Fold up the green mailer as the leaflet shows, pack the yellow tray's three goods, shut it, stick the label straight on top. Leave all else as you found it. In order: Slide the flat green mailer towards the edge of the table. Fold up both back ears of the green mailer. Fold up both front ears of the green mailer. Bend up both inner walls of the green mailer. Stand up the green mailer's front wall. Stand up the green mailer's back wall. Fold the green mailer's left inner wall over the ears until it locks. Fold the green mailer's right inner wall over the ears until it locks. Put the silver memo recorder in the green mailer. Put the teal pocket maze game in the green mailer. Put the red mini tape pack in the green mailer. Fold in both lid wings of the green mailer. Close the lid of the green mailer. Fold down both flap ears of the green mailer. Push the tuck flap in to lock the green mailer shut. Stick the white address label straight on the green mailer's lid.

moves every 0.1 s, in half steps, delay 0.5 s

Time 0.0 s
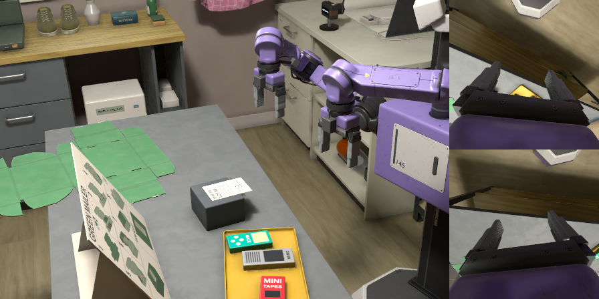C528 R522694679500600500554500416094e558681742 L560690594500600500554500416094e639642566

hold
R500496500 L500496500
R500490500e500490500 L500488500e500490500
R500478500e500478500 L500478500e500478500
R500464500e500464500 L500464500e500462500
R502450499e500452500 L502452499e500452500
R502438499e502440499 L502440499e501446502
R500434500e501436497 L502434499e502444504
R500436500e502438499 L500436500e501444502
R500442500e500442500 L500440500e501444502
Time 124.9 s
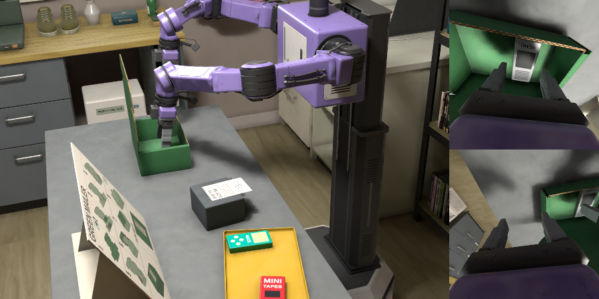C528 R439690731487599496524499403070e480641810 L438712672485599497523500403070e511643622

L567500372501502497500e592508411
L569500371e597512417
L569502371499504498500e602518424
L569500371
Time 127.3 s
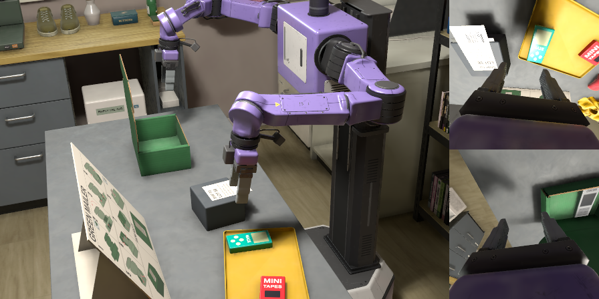C528 R439690731487599496524499403070e480641810 L496697563485599498517501401070e585648584

hold
hold
L504532498500500500497
L508564499
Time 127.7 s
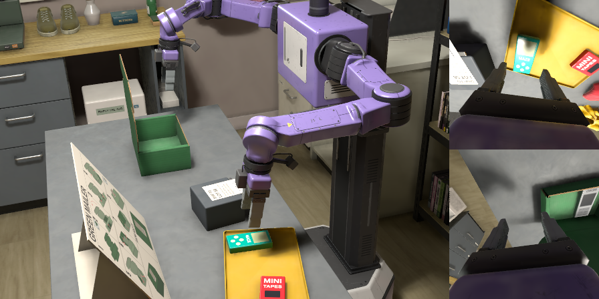C528 R439690731487599496524499403070e480641810 L501708556485599498517501401070e589650585

L510582498
L508578499
L504564498
L502552499
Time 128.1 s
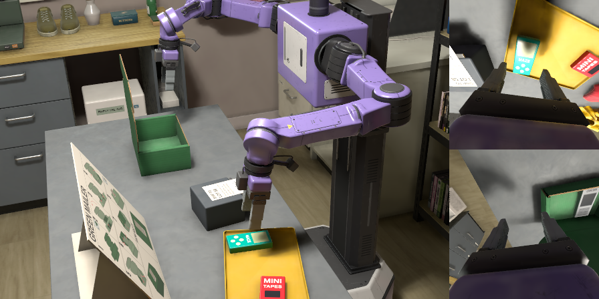C528 R439690731487599496524499403070e480641810 L501709556485599498517500401070e589650585

L500534500
L500518500500500500500
hold
hold
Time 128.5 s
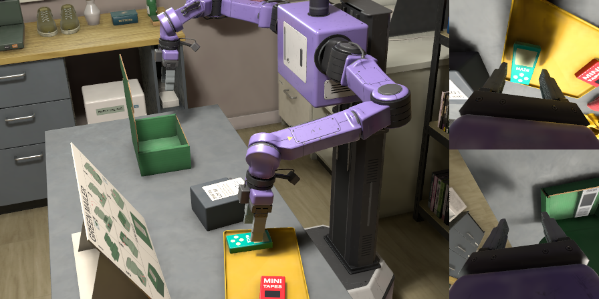C528 R439690731487599496524499403070e480641810 L502721556485599498516500401067e588651585

hold
L501500502500500500497
hold
L500500500500500500497
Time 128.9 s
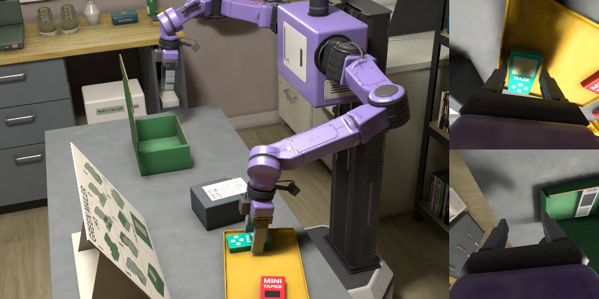C528 R439690731487599496524499403070e480641810 L502726556485599498516500401067e587651585

hold
L500500500500500500497
hold
L500500500500500500497
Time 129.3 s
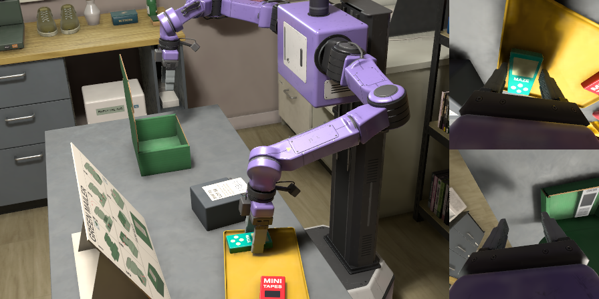C528 R439690731487599496524499403070e480641810 L502727556485599498516500401064e587651585

hold
L500498500500500500497
hold
L500498500500500500497
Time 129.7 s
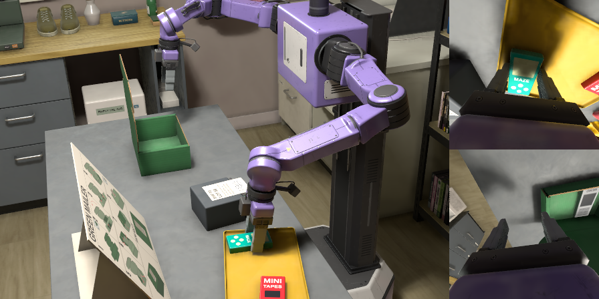C528 R439690731487599496524499403070e480641810 L502727556485599498516500401058e587651585

hold
hold
hold
L501454502
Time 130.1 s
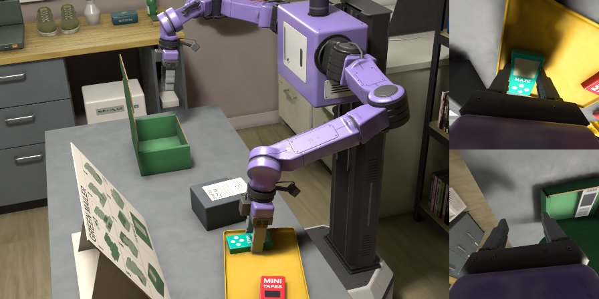C528 R439690731487599496524499403070e480641810 L502727556485599498516500401054e587651585

L499410503
L497372508
L494362516
L480380545
L465406576
L449442604
L441468621500498500500
